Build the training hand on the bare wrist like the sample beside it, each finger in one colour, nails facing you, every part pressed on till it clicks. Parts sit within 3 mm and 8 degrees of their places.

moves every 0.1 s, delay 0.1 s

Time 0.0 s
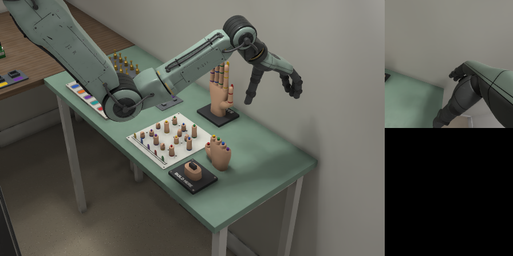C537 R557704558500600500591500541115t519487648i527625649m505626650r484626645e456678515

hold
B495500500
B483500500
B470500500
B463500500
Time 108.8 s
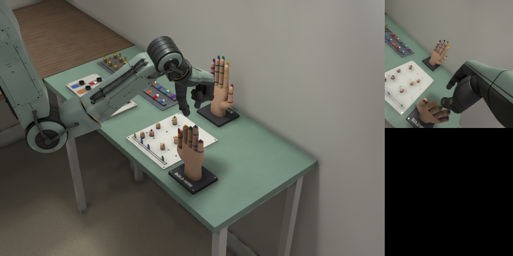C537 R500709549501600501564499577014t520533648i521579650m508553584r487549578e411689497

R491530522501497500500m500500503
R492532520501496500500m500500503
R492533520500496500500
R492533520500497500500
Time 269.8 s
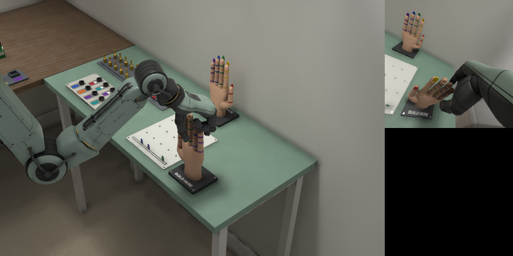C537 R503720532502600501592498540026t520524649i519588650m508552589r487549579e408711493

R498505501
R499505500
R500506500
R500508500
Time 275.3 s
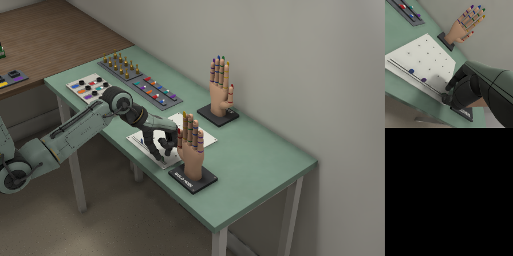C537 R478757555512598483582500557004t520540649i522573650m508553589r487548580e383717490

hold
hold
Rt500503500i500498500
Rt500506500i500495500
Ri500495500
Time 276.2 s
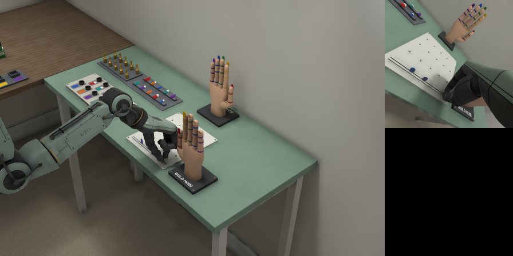C537 R477759555512598483582500557000t520547649i522566651m508553589r487548580e383717490

Rt500505497i501494497m500500496r500500497
Rt500505498i500496498r500500496
Rt501508497m500500496
Rt500505498i500500499m500500496r500500497
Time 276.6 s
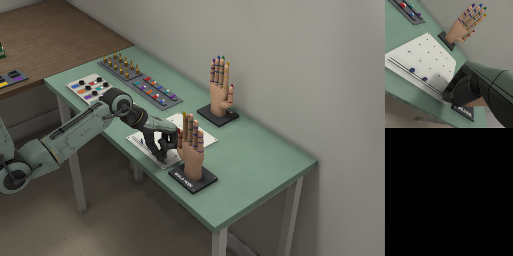C537 R478758555512598483582500557000t520545649i522562650m508553586r487548576e383717490

Ri500500499r500501497
Ri500500499
R500499500t501506498
R500496500
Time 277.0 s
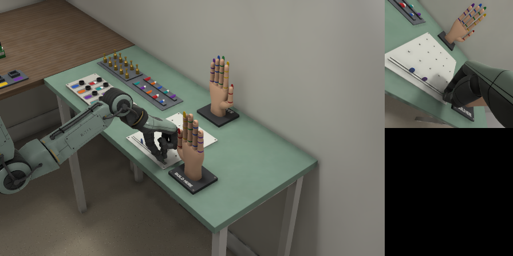C537 R478758555511598483582500557000t520545649i522562650m508553582r487549573e383717490

R500491500
R500481500500500499500
R500472500
R499462500501501499500
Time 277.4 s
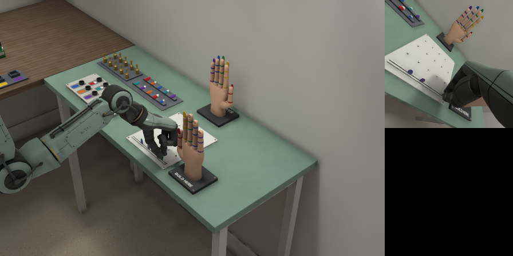C537 R478752555512598483582499557000t520545649i522561650m508553582r487549573e384717491

R499454500501501499500
R500450500501501499500
R501450500501501499500t501507498
R501450498501501499500t501508498i500500499m500500499r500500499
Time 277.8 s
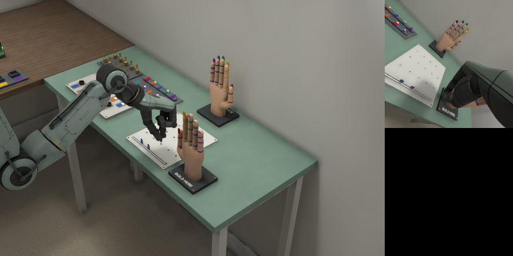C537 R478732555514598485583496555000t520545649i522561650m508553582r487549573e389716495

R503451495501501499500t501509498i500499499m500500498r500501498
R509455486500501498500i500499499m500501497r500501498
R515460476500501498500t501508498i500499499r500501498
R520469468501501499500i500499499m500500498
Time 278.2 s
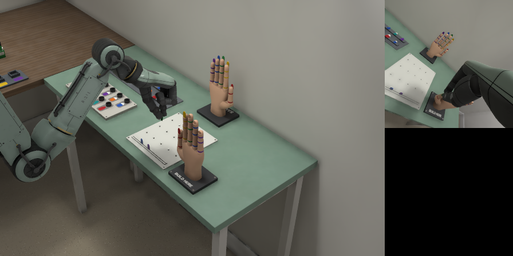C537 R480712550517598486584493554000t520546649i522562650m508553580r487550571e398714500

R524476465501501499500i500499499m500500499r500500499
R528482473501501499500
R530487485501501498500
R527492499
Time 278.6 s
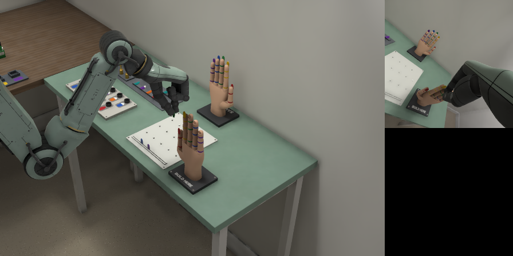C537 R490702538518598488584491553000t520546649i522562650m508553578r487551570e405712499

R520496507
R510499506
Rt501506498i500501499
Rm500500501r500500501
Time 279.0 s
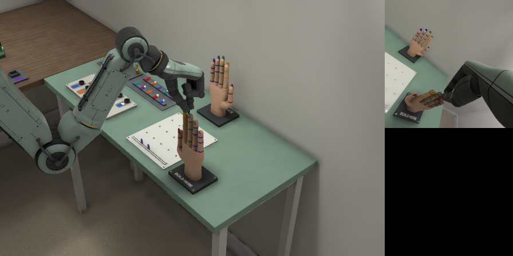C537 R499700539519597488584490553000t520546649i522562650m508553578r487551570e411709501

Rm500500502r500500502
Rm500499503r500499502
hold
hold
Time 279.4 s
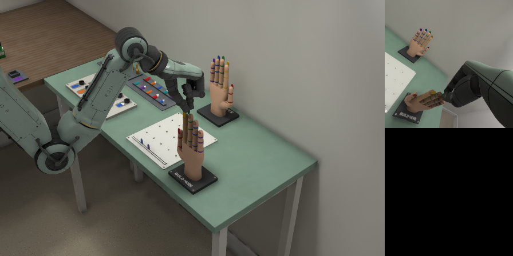C537 R499700539520597488584490553000t520545649i522562650m508553581r487550572e411709500

hold
R500503500501500498500
R500506501502500497500
R499507501
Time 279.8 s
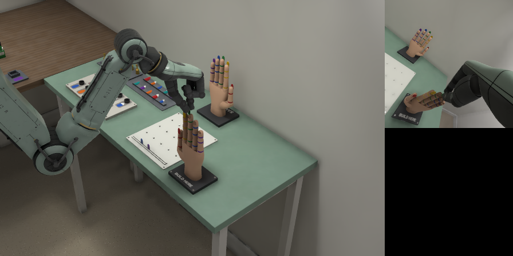C537 R499702539522597489584487553000t520545649i522562650m508552581r487550572e409710499

R500507500
hold
hold
R500500500
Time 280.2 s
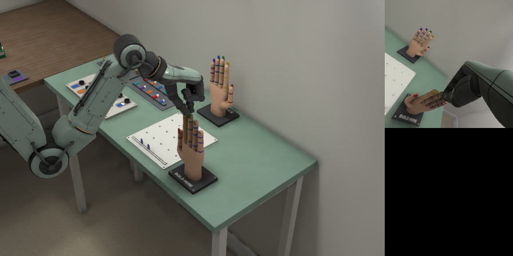C537 R499704539522597490584486552000t520545649i522562650m508552581r487550572e407711499

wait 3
R501501501
R501502501
R500502500
R499502500
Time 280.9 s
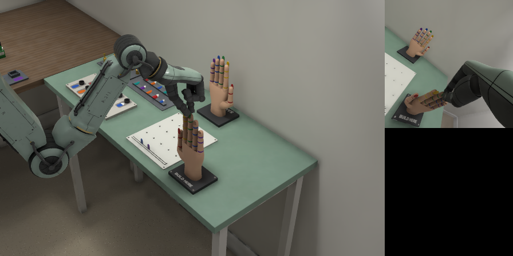C537 R499704540522597490584486552000t520545649i522562650m508552581r487550572e407711499

R500502500
hold
hold
hold
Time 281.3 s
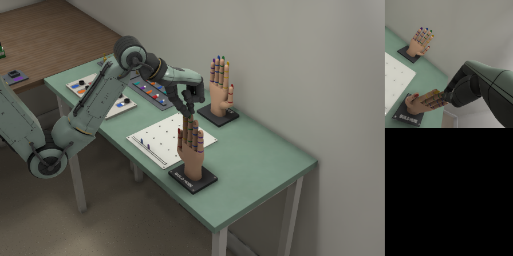C537 R499705540522597490584486552000t520546649i522562650m508552581r487550572e407711498

Rt501503499
Rt500501500
Rt500499500
Ri500502501
Rt500500499
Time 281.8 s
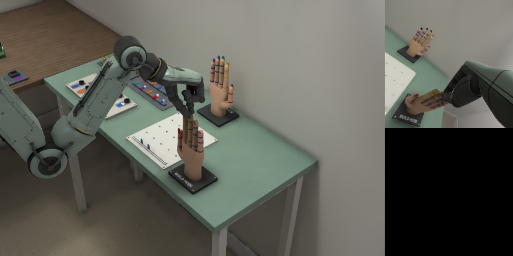C537 R499705540522597490584486552000t519543649i523561650m508552581r487550572e407711498

Rt500500499i499504501
Rt500496500i498507501
Rt500491500i498515500m500500504r500499504
Rt500489500i497520498m500500506r500499506
